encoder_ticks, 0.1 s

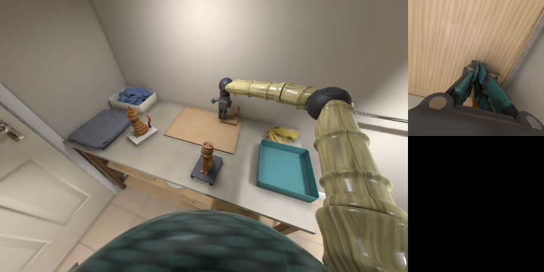R joints 95 23 72 72 100 76 -27, 903 -71 50, 0 0 -100, 97 -26 0, 5. Torso joints 608. Base. Head 4 46. Camera 130 5 657, 69 5 -72, 7 -100 0
3134,2308,2863,2873,3185,2916,1738,5,608,0,0,2048,2094,2577

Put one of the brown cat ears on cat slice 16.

3134,2308,2863,2872,3184,2916,1738,0,608,0,0,2048,2094,2576
